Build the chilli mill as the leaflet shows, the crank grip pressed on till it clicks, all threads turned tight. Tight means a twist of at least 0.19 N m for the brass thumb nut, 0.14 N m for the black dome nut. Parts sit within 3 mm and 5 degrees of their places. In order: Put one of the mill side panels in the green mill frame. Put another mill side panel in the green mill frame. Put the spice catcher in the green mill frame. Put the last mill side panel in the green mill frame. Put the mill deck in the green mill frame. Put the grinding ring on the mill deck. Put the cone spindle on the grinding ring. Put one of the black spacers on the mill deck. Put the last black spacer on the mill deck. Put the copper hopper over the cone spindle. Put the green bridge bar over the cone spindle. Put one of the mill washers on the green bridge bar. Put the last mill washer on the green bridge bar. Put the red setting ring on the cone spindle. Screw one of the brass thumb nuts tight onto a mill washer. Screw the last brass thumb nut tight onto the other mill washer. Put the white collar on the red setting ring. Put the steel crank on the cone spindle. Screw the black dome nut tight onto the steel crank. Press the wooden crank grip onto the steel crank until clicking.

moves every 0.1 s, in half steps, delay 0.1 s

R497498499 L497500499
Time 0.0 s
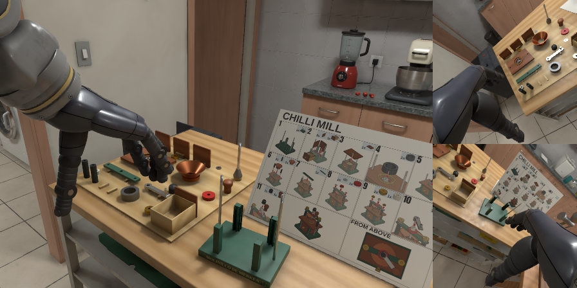C523 R467552335500600500564500577096t515488623i521606624m504606625r487607622l472604602e448547252 L385549433500600500436500423096t515512623i521394624m504394625r487393622l472396602e372541353

R497494499 L497494499
R497482499e501484502 L496482501e501486502
R496466501e501468502 L496468501e501468502
R494454499e501456502 L494456499e501458502
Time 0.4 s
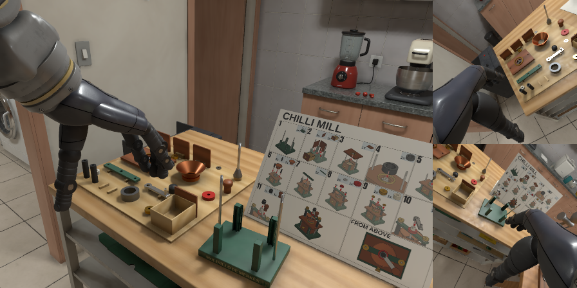C523 R467549335500600500564500577096t515488623i521606624m504606625r487607622l472604602e448546252 L385546433499600500436500423096t515512623i521394624m504394625r487393622l472396602e372539353

R494446499e502452503 L496448498e499452503
R497454499e502460503 L497454499e499458503
R497466499e502470503 L497464499e501466502
R497464499e501466502 L496464501e501468504
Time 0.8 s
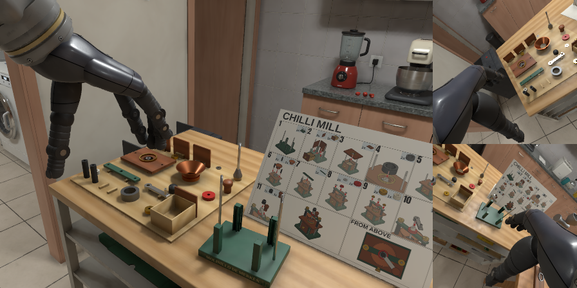C523 R467540335500600500564500577096t515488623i521606624m504606625r487607622l472604602e448536252 L385536433499600500436500423096t515512623i521394624m504394625r487393622l472396602e372529353

R496462501e501462502 L496464501e501464502
R496460501e501462502 L496462501e500460500
R496462498e501466502 L496464498e500464500
R496466498e501470502 L496468498e501472502
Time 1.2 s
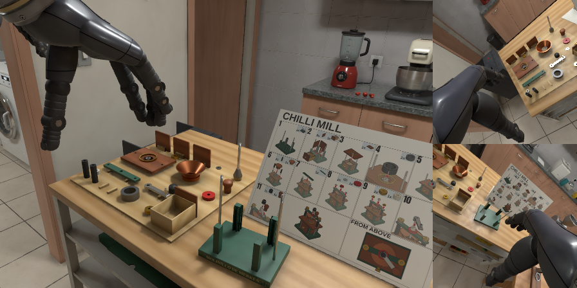C523 R467531335500600500564500577096t515488623i521606624m504606625r487607622l472604602e448528252 L385528433499600500436500423096t515512623i521394624m504394625r487393622l472396602e372521353

R497474499e499472498 L497472499e500472500
R496486501e499482498 Le501480497
L497496499
R497498499
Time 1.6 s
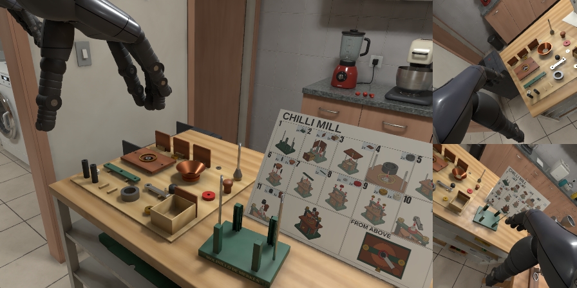C523 R467527335500600500564500577096t515488623i521606624m504606625r487607622l472604602e448522252 L385523433499600500436500423096t515512623i521394624m504394625r487393622l472396602e372515353

hold
hold
hold
L494498502
L493494507503498498500
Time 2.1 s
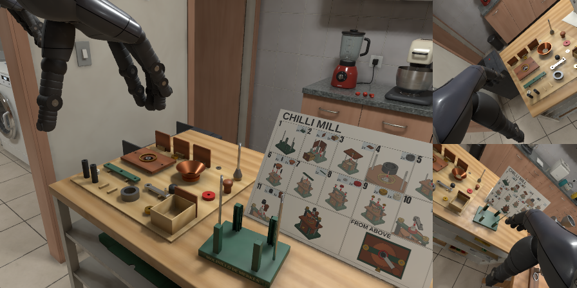C523 R467527335500600500564500577096t515488623i521606624m504606625r487607622l472604602e448522252 L385523433499600500436500423096t515512623i521394624m504394625r487393622l472396602e372515353

Re501502502 L490486517504494495500e500508517
L486480526507490493500e497514531
L481474535510488490500e497514534
L476466543514486488500e492516542
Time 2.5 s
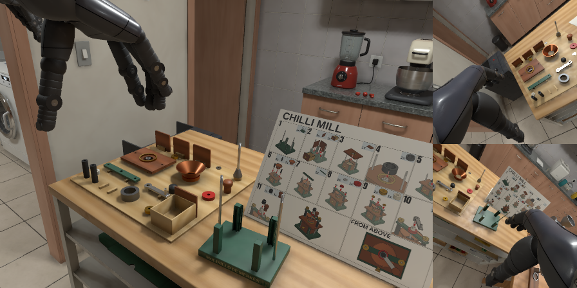C523 R467527335500600500564500577096t515488623i521606624m504606625r487607622l472604602e448522252 L384521437502600504439504421096t515512623i521394624m504394625r487393622l472396602e372517356

Re501502502 L474458550515484487500e489520554
L470452555517482486500e482524566
L464448557519482485500e477526569
L461448556520484484500e470528574
